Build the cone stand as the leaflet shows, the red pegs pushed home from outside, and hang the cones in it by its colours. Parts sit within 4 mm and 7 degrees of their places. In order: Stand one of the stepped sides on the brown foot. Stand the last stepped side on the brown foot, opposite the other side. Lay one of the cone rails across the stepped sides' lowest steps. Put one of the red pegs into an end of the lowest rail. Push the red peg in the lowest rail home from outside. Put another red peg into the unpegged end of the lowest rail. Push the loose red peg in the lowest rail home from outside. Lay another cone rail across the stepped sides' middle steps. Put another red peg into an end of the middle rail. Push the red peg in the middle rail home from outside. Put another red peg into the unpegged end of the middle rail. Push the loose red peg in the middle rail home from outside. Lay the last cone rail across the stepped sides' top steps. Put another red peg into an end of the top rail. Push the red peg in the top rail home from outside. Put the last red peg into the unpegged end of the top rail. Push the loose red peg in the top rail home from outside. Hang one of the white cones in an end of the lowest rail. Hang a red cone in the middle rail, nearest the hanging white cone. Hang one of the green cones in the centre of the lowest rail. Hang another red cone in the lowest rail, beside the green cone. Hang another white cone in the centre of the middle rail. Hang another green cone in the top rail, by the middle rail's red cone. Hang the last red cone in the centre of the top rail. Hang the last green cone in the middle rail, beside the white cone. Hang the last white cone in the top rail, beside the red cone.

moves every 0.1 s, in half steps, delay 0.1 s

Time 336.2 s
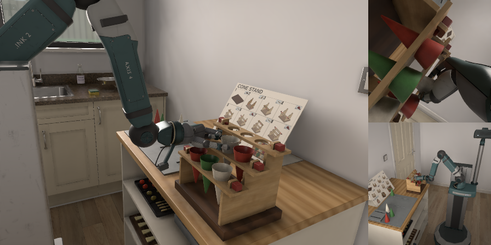C518 R534572421596513474526500596028t515517624i515576625m507544571e451478396

Rt500496500i500504500
Ri500503500
Ri500502500
R498498500t500499500i500501500m500500502
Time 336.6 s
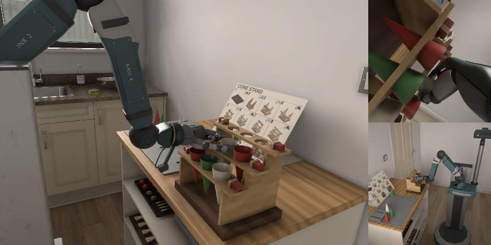C518 R534573421596513474526500596032t515514624i515579625m507544571e451478397

R489492502
R480486505500498500500
R467478508500496500500m500500501
R461474509500496500500
